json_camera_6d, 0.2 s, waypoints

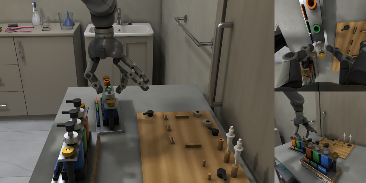R -95 -14 963, 4 91 42, 100 -1 -7, 41, tips 0 -34 176, 30 124 157, 0 31 178, -30 124 158. Camera 537, 0 -91 -42
{"arm": {"position": [-0.095, -0.014, 0.963], "rotation": [0.057, -0.417, 0.907, 0.998, -0.014, -0.068], "gripper": 0.041, "thumb": [0.000, -0.034, 0.176], "index": [0.030, 0.124, 0.157], "middle": [0.000, 0.031, 0.178], "ring": [-0.030, 0.124, 0.158]}}

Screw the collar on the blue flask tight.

{"arm": {"position": [-0.095, -0.018, 0.961], "rotation": [-0.048, -0.416, 0.908, 0.998, -0.057, 0.027], "gripper": 0.038, "thumb": [0.000, -0.031, 0.175], "index": [0.030, 0.124, 0.157], "middle": [0.000, 0.027, 0.177], "ring": [-0.030, 0.124, 0.157]}}
